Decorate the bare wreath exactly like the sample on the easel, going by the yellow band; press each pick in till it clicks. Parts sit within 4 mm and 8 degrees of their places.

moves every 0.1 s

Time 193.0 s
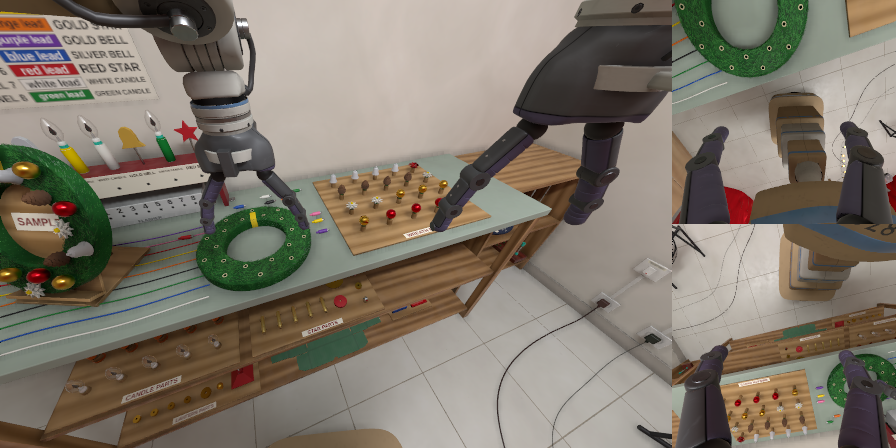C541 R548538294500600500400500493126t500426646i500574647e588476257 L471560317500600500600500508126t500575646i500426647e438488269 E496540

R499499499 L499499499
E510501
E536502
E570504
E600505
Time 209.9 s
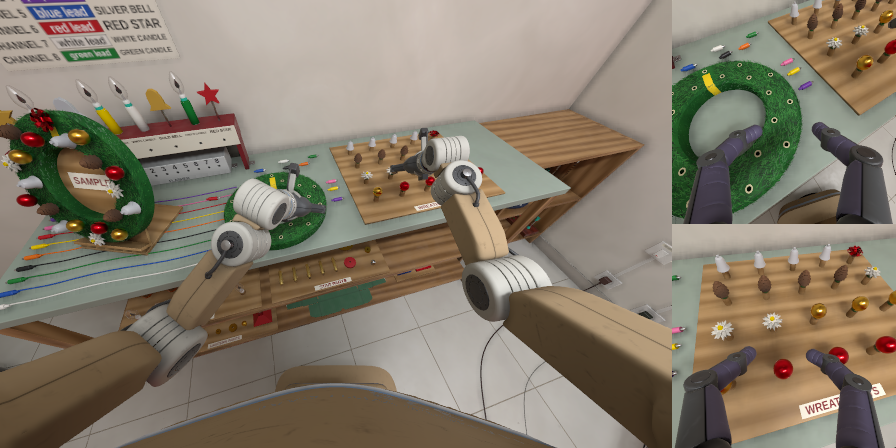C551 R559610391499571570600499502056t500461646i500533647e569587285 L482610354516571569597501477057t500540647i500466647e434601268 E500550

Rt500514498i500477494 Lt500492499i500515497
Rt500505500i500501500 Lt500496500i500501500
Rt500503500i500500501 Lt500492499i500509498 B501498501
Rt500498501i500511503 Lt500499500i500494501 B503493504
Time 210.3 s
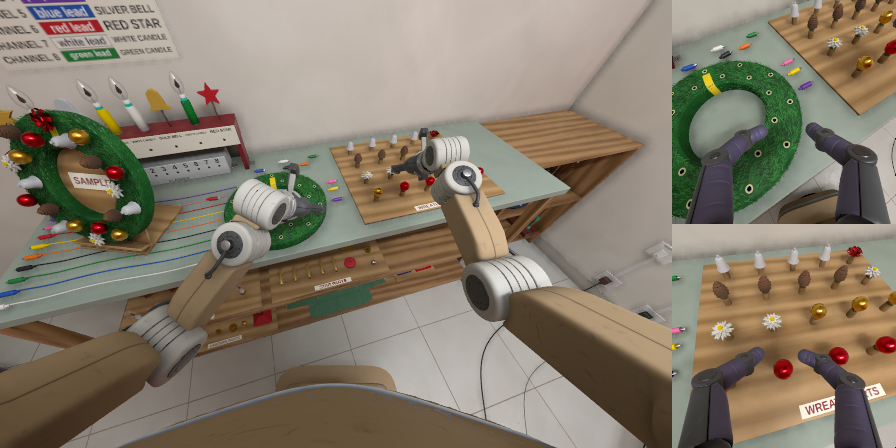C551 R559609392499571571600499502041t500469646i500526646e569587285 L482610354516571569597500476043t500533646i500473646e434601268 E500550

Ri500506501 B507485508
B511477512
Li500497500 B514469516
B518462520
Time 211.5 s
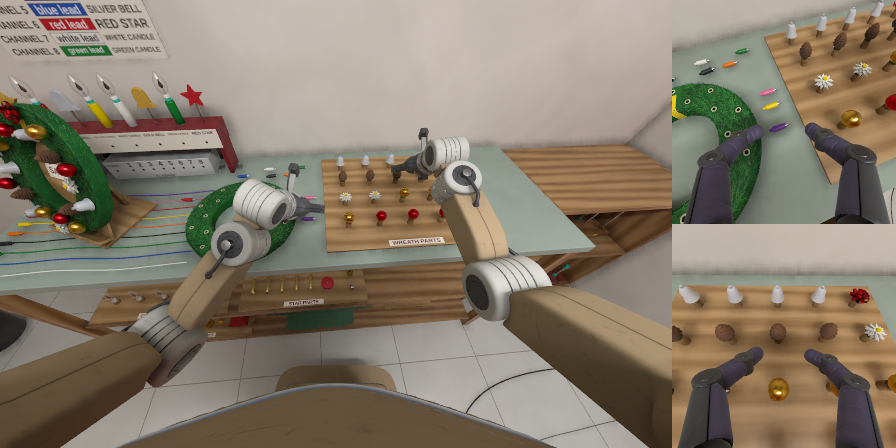C551 R559610392499571571600499502047t500468646i500532647e569587285 L482610354516571569597500476048t500533646i500468646e434601268 E500550

B532434535
B532435534
B530439532
B528442531
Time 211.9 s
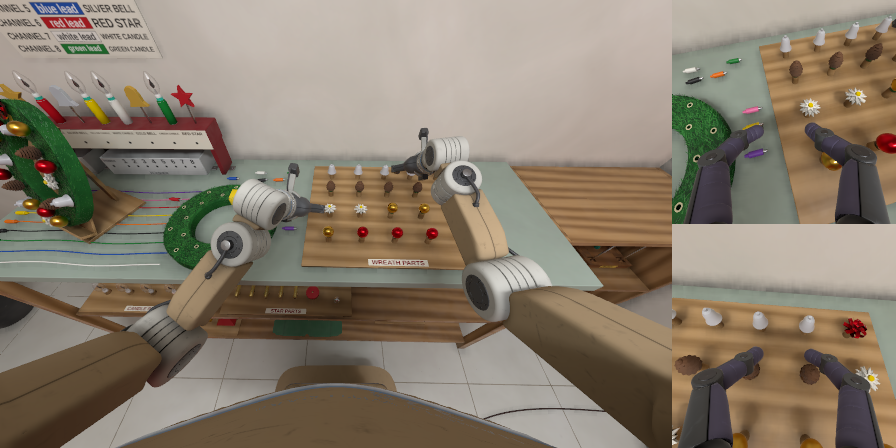C551 R559610392499571571600500502047t500468646i500532647e569587285 L482610354516571569597501476048t500533646i500468646e434601268 E500550

B525449528
B522455525
B519460521
B515467517
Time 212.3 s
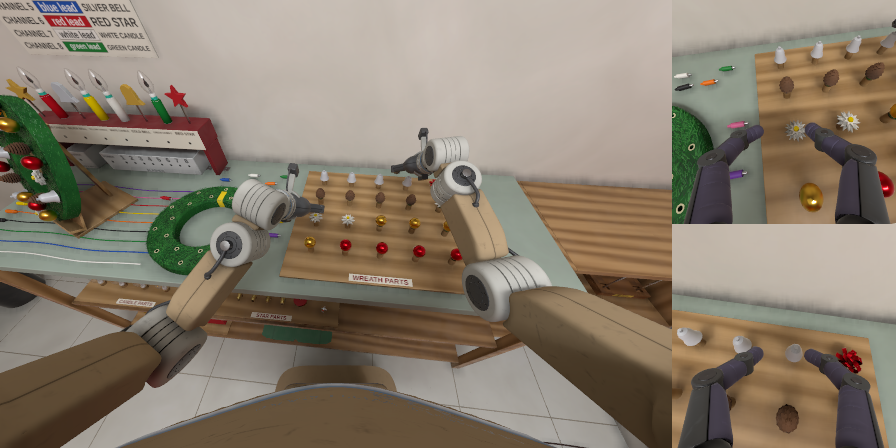C551 R558610391499571570600499502047t500468646i500532647e569587285 L482610354516571569597500477048t500533646i500468646e434601268 E500550

B512475513
B508483510
B504491505
hold
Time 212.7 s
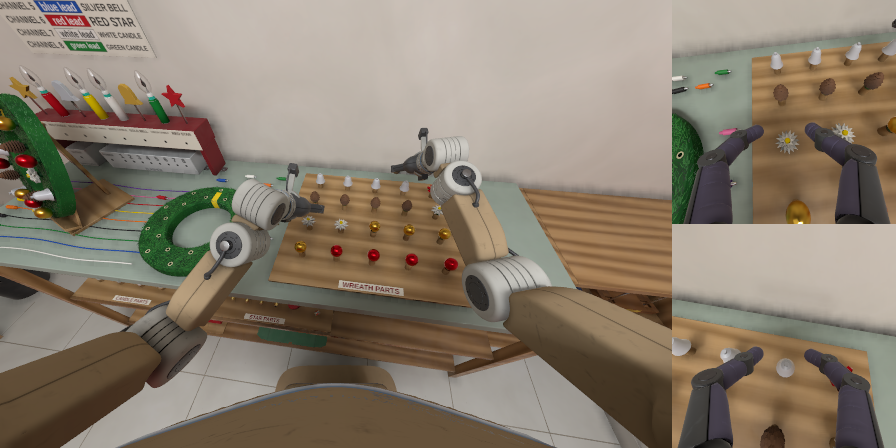C551 R558610391499571570600500502047t500468646i500532647e569587284 L481610353516571569597501477048t500533646i500468646e433601268 E500550

hold
hold
hold
hold
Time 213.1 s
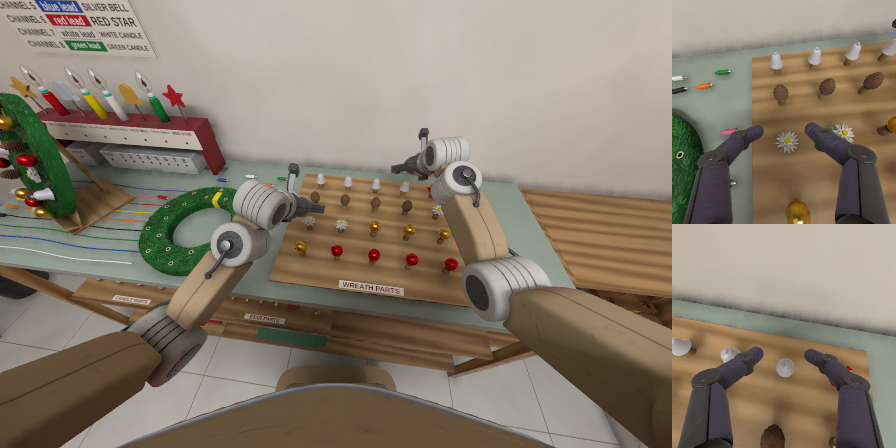C551 R559610391499571570600499502047t500468646i500532647e569587285 L482610354516571569597500476048t500533646i500468646e434601268 E500550

hold
R500500498t500501500i500499500 L500500499t500501500i500499500
R501507497t500503499i500495499 L501509498
R503515496500501501500t500513497i500481495 L501519498500501500500
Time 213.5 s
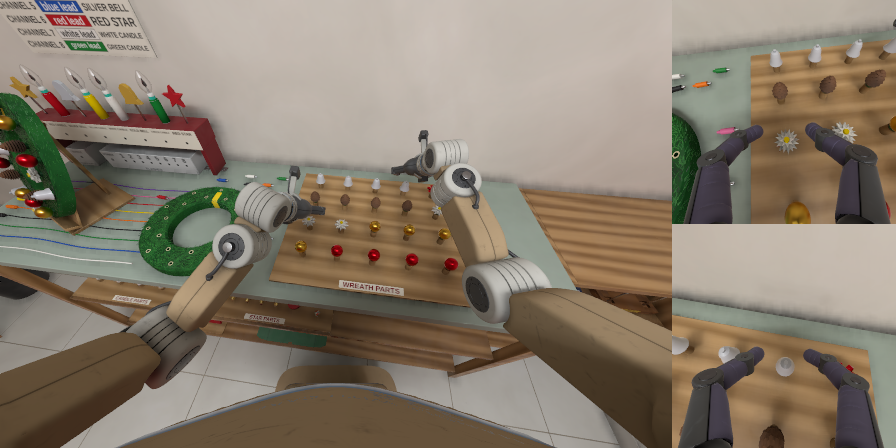C551 R559612391499571570600500502042t500470645i500529646e569587284 L482612354516571569597500476049t500533646i500468646e434602268 E500550

R502521496t500505499i500492498 L501524498
R501522497t500514497i500481495 L501525498
R500521498t500495502i500508503 L500524498
R500517499 L500520499
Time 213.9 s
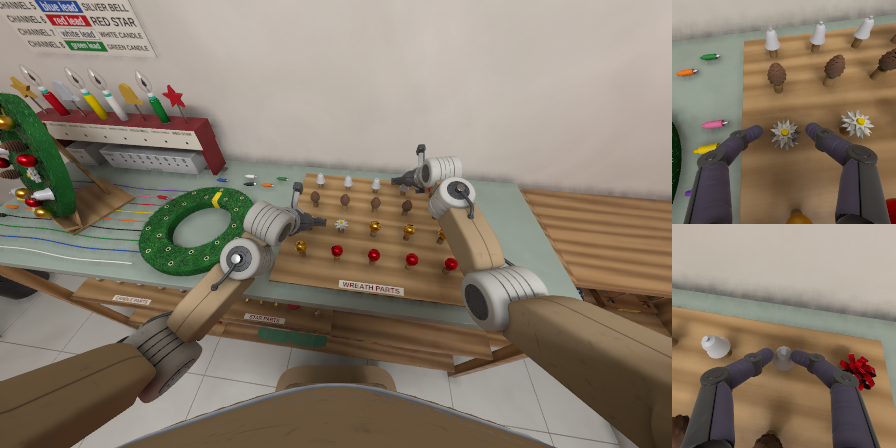C551 R560621391499571570600500501025t500477645i500519645e569590282 L482623353517571568597501476049t500533646i500468646e432604264 E500550

R500509499 L500511499
hold
L500499498
hold
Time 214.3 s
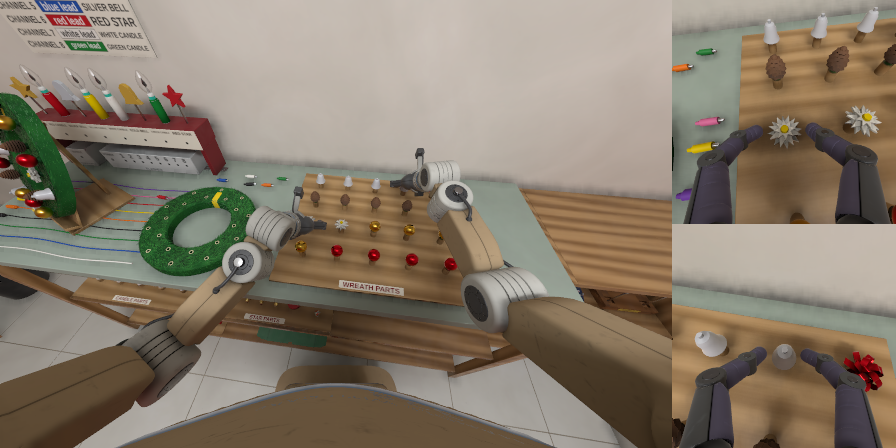C551 R560623391499571570600500501039t500472646i500527647e569590282 L483625353517571568597500476049t500533646i500468646e432604263 E500550

Rt500505500i500495500 Lt500495500i500505500
hold
Rt500505500i500495500 Lt500495500i500505500
Rt500505500i500495500 Lt500495500i500505500
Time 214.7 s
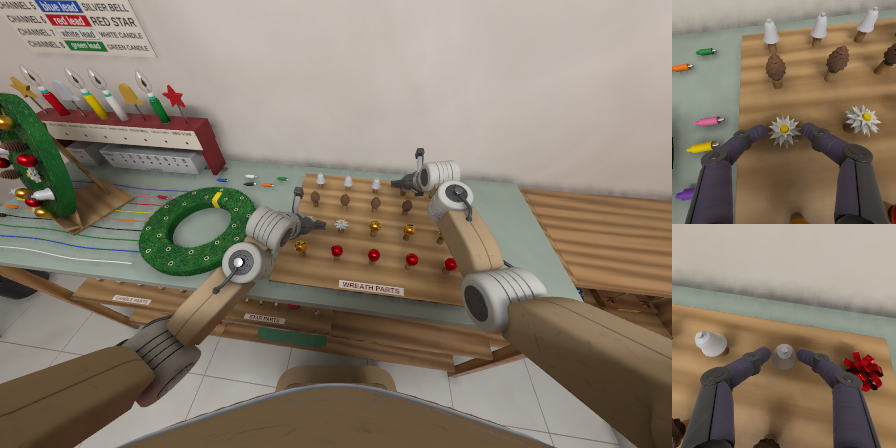C551 R560623391499571570600500501029t500477646i500522647e569590282 L483625353517571568597500476039t500528646i500472646e432605263 E500550

Rt500505500i500495500 Lt500495500i500505500
Rt500505500i500495500 Lt500495500i500505500
Rt500505500i500495500 Lt500495500i500505500
Rt500502500i500499500 Lt500493498i500510497
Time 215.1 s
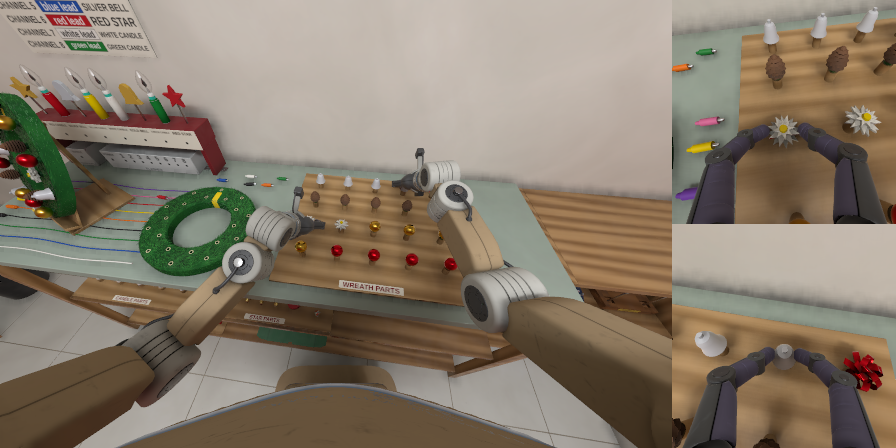C551 R560623391499571570600500501020t500482646i500519647e569590282 L483625353517571569597500476032t500524646i500476647e432605263 E500550

Rt500512495i500481492 Lt500480492i500529488
Rt500524488i500464480 Lt500469484i500544475
Rt500533480i500454468 Lt500467482i500546471
Rt500532481 Lt500467482i500547471
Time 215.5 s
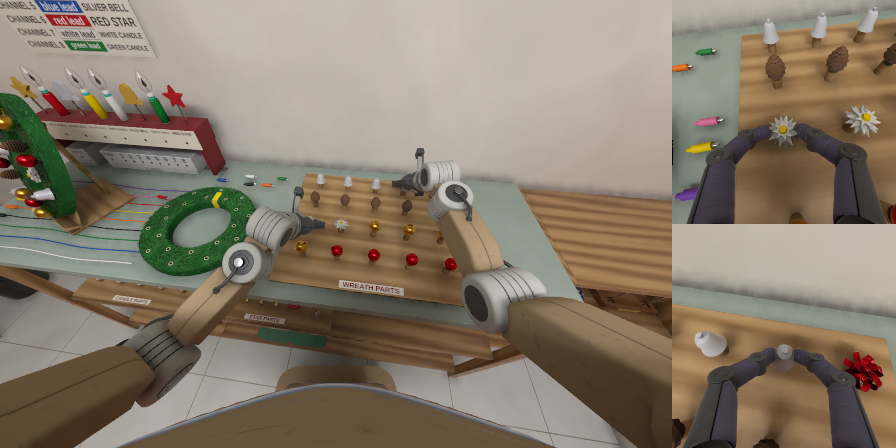C551 R560623391499571570600500501015t500484645i500516646e569590282 L483625353517571568597500476028t500522645i500477646e432605263 E500550

R499497498i500455469 L499497499t500467483
R499492498 L499493499
R500486499 L499487499
R500482499 L499483499
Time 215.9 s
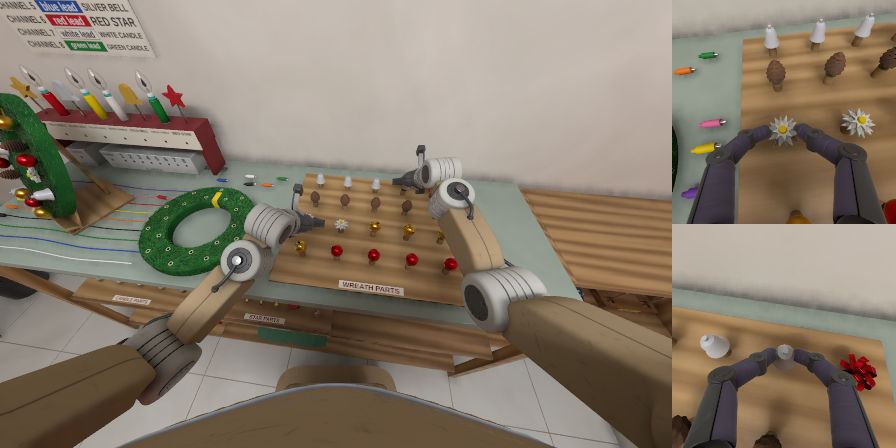C551 R560620391499571570600500501015t500485645i500517646e569590282 L483622353517571569597500476028t500521645i500477646e432604263 E500550

R499479499 L499481499
R499472499 L500476499
R497465498 L500469500
R488466493500498500500 L501466505
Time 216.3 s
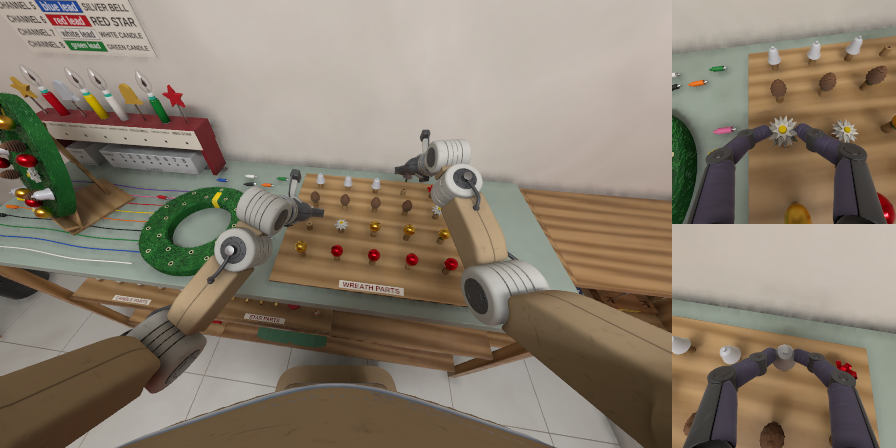C551 R559608390499571571600500501015t500485645i500517646e569588284 L482612354517571569597500476028t500521645i500477646e434602267 E500550

R475473488500496499500 L503471511
R462484483500494499500 L505480519
R455494481500492500500 L506491524500499499500
R453498480500492500500 L507497527
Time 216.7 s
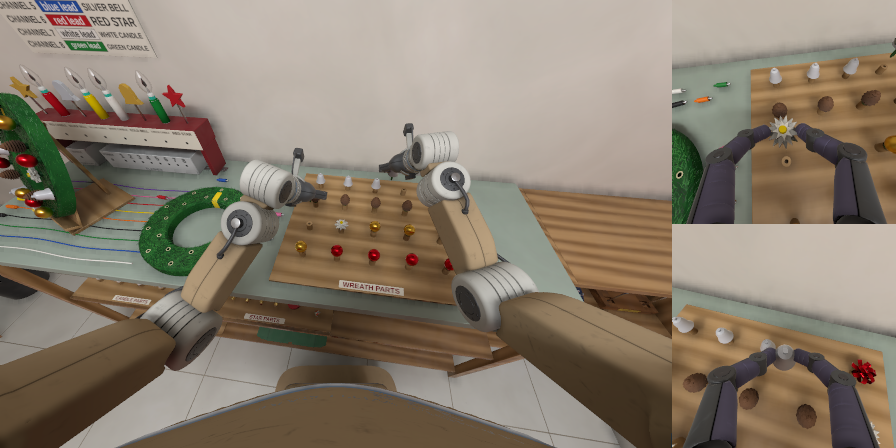C551 R543603384493571570599500511015t500485645i500517646e565589283 L485605363517571568597500476028t500521645i500477646e440598273 E500550

R455499480500492500500 L507498528
R465498484500494500500 L506498524501499500500
R474498488500496500500 L505498519
R487499494500498500500 L503499510
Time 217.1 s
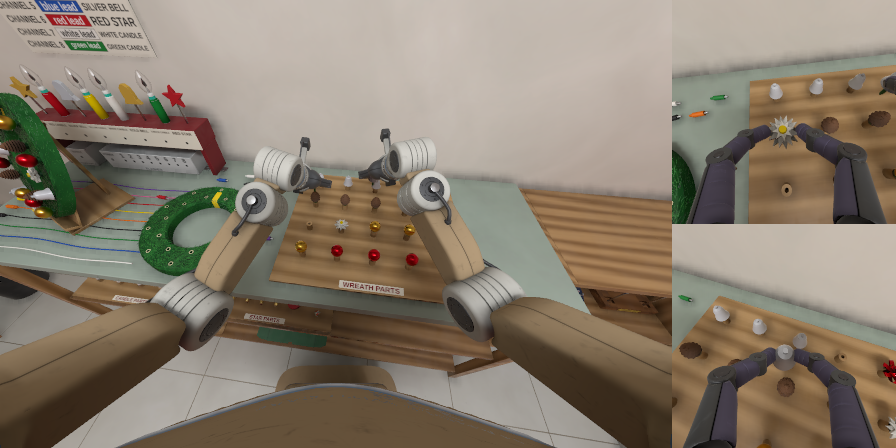C551 R529603378488571570598499518015t500485645i500517646e561591280 L487605372516571569597500477028t500521645i500477646e446592278 E500550

R495499497
L500499499
hold
hold
B496505507
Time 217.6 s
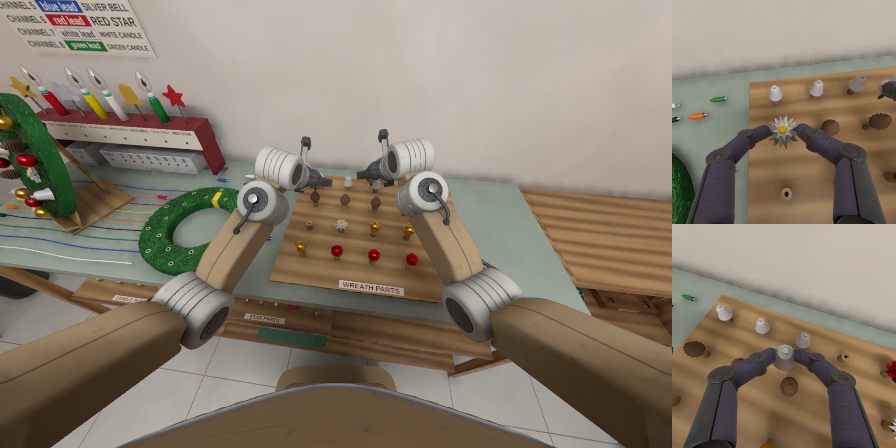C551 R529603378488571570598499518015t500485645i500517646e561591280 L487605372516571569597500477028t500521645i500477646e446592279 E500550

B489515518
B481525531
B475534542
B469541551
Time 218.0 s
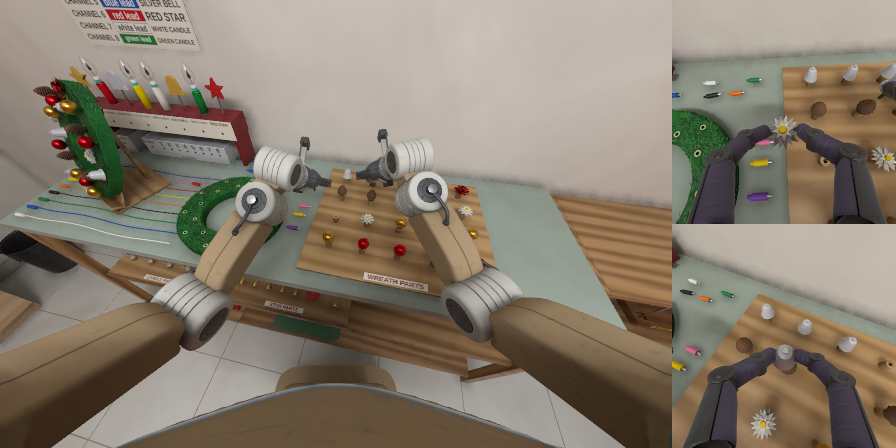C551 R528603377487571570598500518015t500485645i500517646e563591280 L487605372516571569597500477028t500521645i500477646e448592280 E500550

B464547558
L500498499 B462549561
B463548560
B464546557
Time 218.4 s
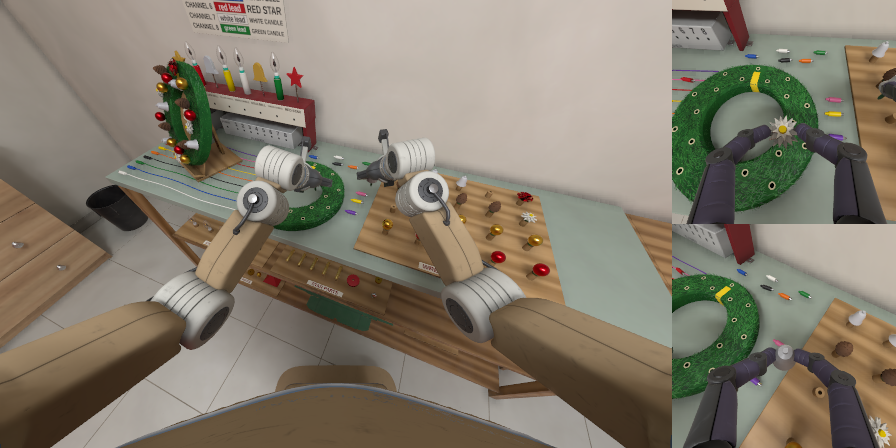C551 R529603378488571570598499518015t500485645i500517646e565591281 L488605372517570569597499477028t500521645i500477646e450592281 E500550

B469539549
B475533540
B484523528
B492512515
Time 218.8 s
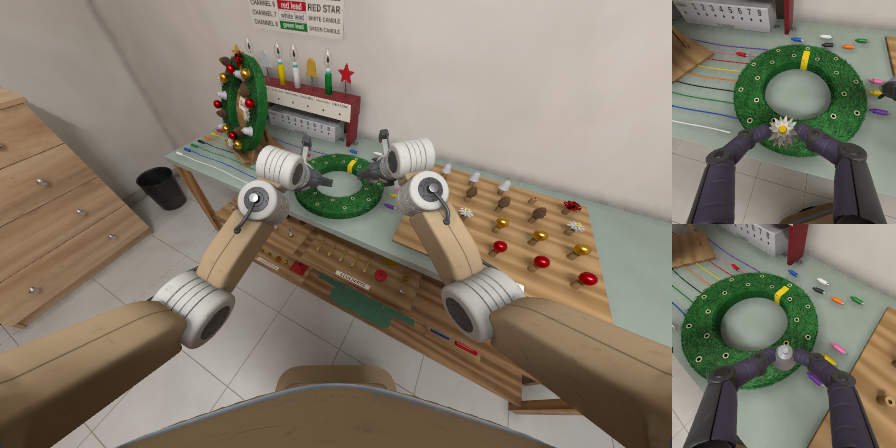C551 R530603378488571570598499518015t500485645i500517646e563591281 L488605373517570569597499477028t500521645i500477646e449592280 E500550

hold
hold
hold
hold
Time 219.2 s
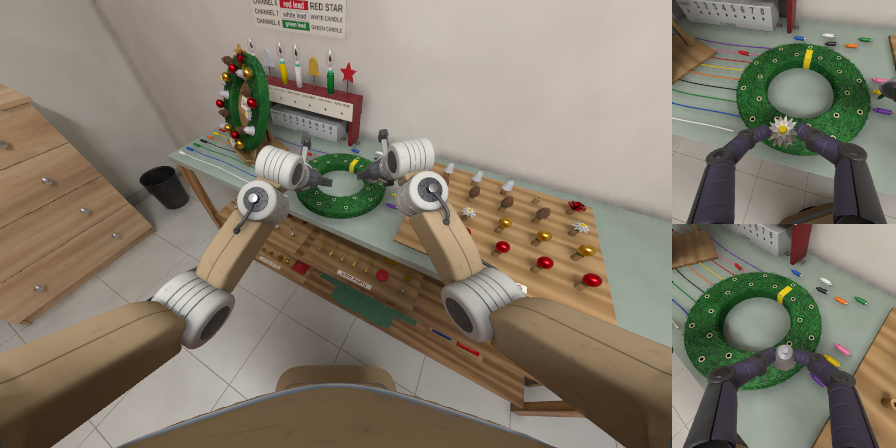C551 R529603378488571570598499518015t500485645i500517646e560591280 L487605373517571569597500477028t500521645i500477646e446592278 E500550

hold
hold
hold
R502507500 L503507501
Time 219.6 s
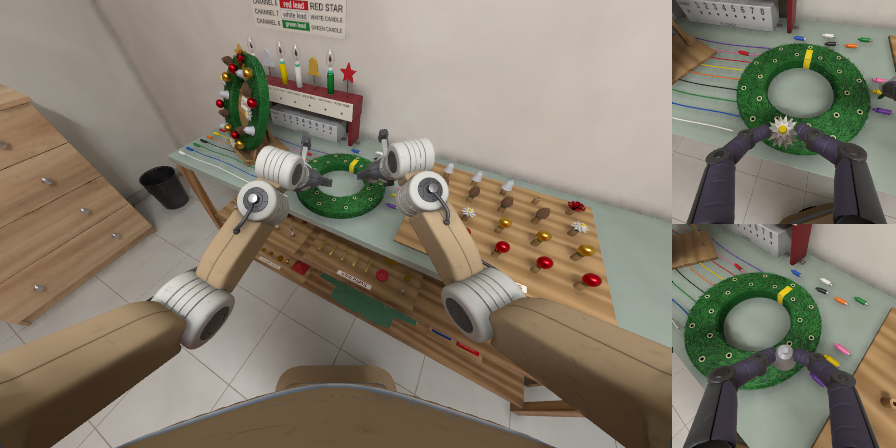C551 R529603378488571570598499518015t500485645i500517646e561591280 L488606373517570569597500477028t500521645i500477646e446592279 E500550

R504516501 L505515503500501500500
R504522501500500501500 L504522502
R502523500 L502523501
R500522499 L501521499
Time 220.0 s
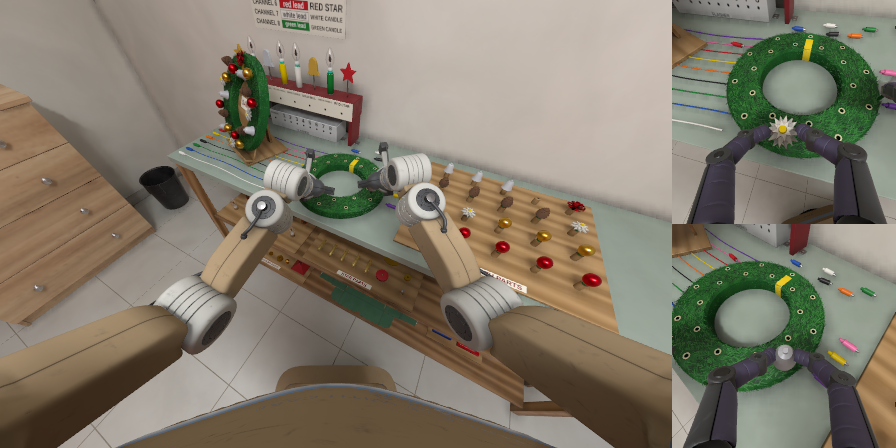C551 R530613379487571570598500518015t500485645i500517646e560593278 L489615374517571569597500476028t500521645i500477646e447593277 E500550

R500518498 L500518499
R500510498 L500510499
L500502499
hold
hold
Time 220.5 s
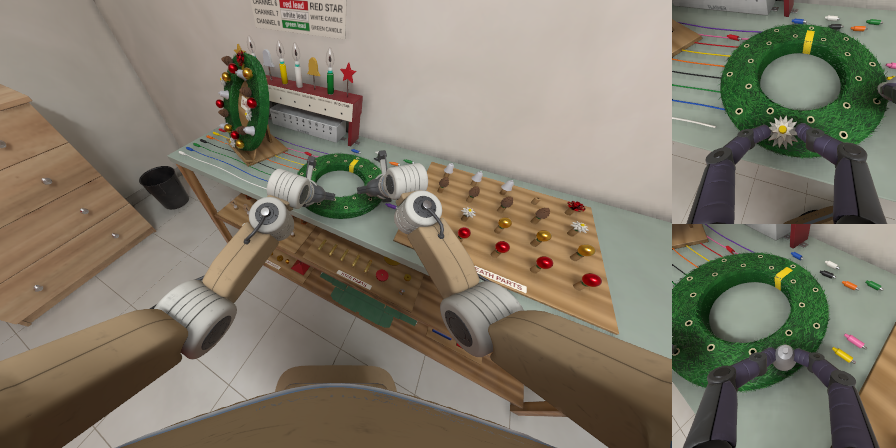C551 R530617379487571570598500518015t500485645i500517646e560594276 L489619374517571569597500476028t500521645i500477646e447594276 E500550

hold
hold
L499498498
L498498498
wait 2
L500499499
hold
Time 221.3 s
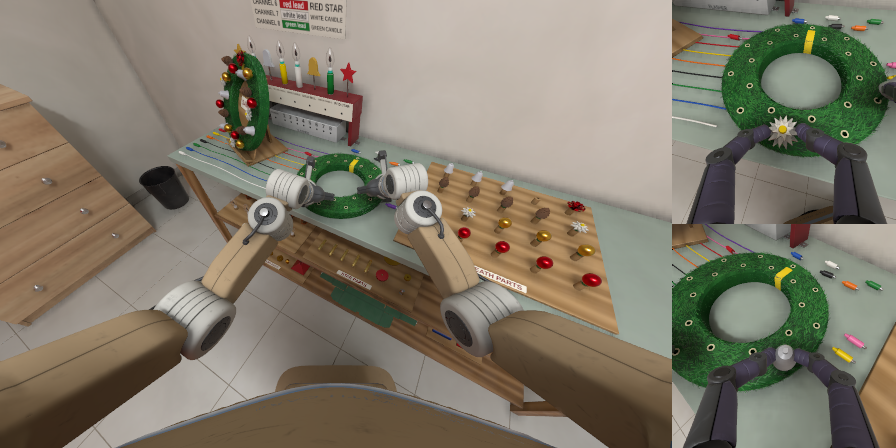C551 R530617379487571570598500518015t500485645i500517646e560594276 L489619374517571569597500476028t500521645i500477646e447594276 E500550

R500499499
Rt500530483i500454468 L500499499
R500500499 L500501499
R500501498 L500502498
R500502498 L500502498
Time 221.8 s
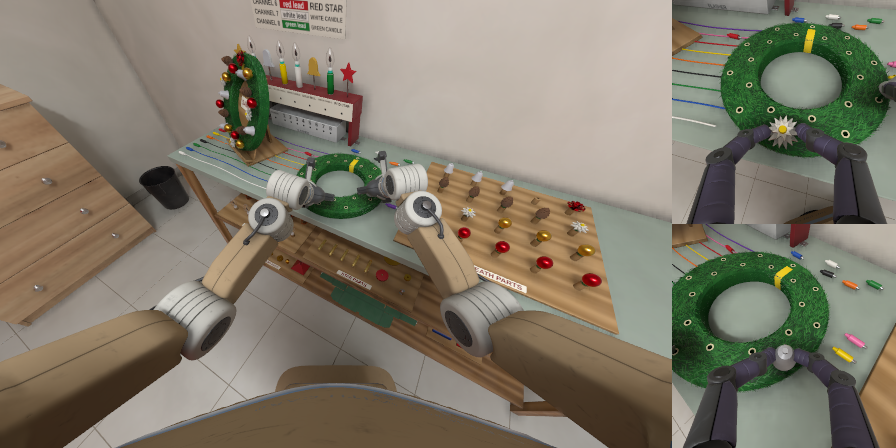C551 R530618379487571570598500518015t500485645i500517646e560595276 L489620374517571569597500476028t500521645i500477646e447594275 E500550

R500502499 L500502499
R500502499 L500502499
R499502499 L500502499
hold
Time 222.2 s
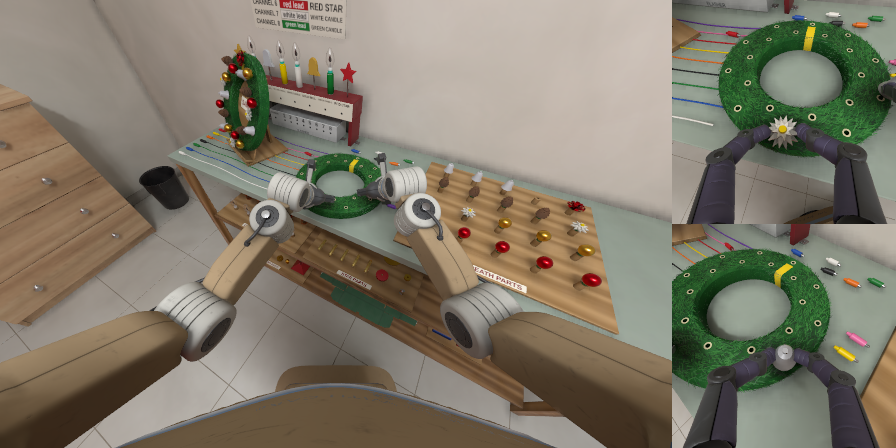C551 R530619379487571570598500518015t500485645i500517646e560595275 L489621374517571569597500476028t500521645i500477646e447595275 E500550

L499500499
hold
R500499499
hold
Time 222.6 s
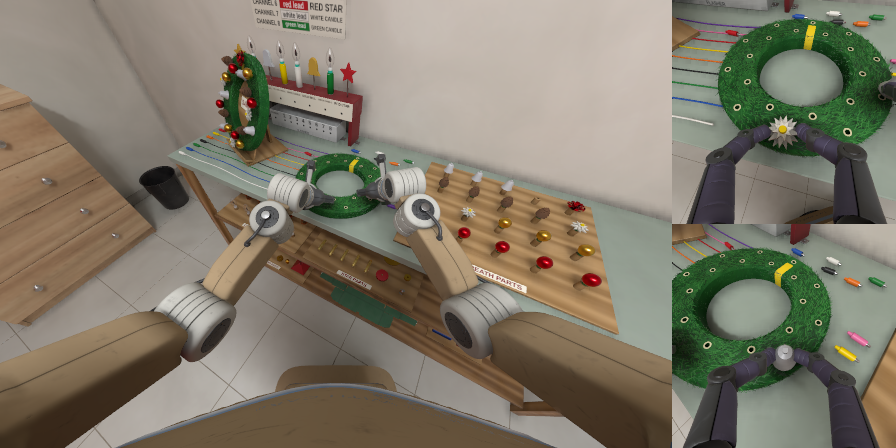C551 R530620379487571570598500518015t500485645i500517646e560595275 L489622374517571569597500476028t500521645i500477646e447595275 E500550

R500501499 L500501499
R500506498 L500506499
R500510498 L500510498
R500511499 L500511498
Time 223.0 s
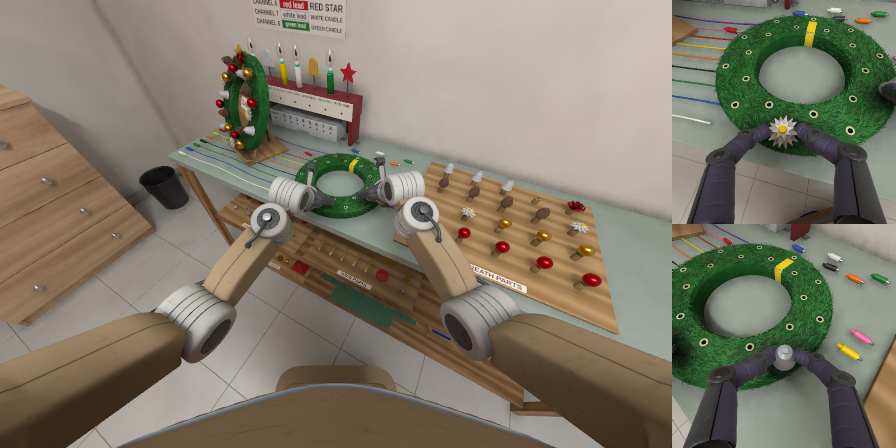C551 R530622379487571570598500518015t500485645i500517646e560595275 L489624374517571569597500476028t500521645i500477646e447595275 E500550

R500510499 L500510499
R501511499 L499510499t500468484i500548470
L499510499
Rt500531482i500455470
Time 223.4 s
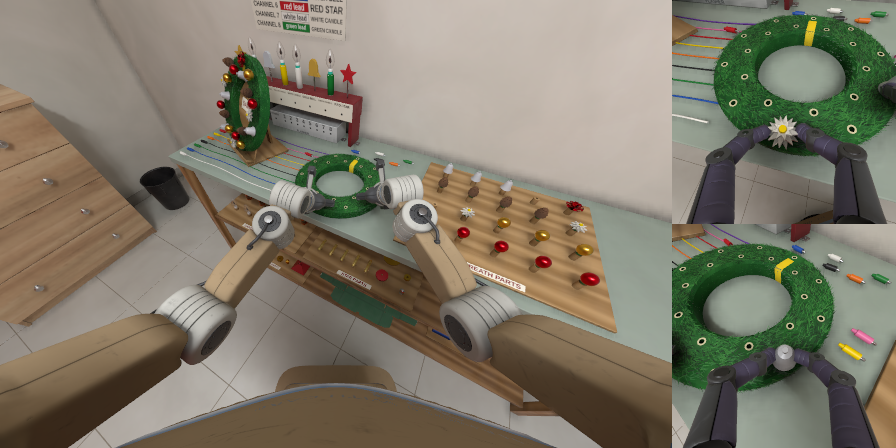C551 R530623380487569571598500518015t500485645i500517646e560596276 L489625375517569570597500476028t500521645i500477646e447595276 E500550

R501510499 Lt500468483i500547472
L500510499
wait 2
R501506499t500524488i500463480 L499506499t500475489i500538482
R501503499t500509497i500486495 L499503499t500491497i500514496
